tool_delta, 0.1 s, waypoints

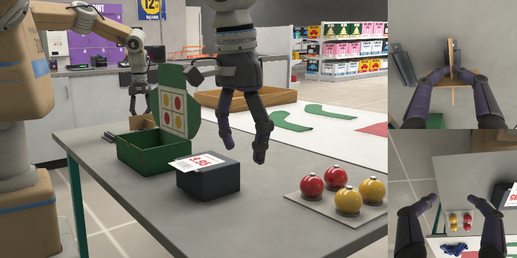R 72 165 533, 8 100 4, -45 -1 89, 62, tips 0 -40 146, 0 39 146. L -215 301 1386, 0 100 0, 84 0 54, 0, tips 0 6 146, 0 -8 146. Base. Camera 358, -1 24 97, 100 3 0

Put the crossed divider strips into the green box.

R500500500500501500500t500500500i500500500 L500499492500500499500t500484491i500523486 B500501500
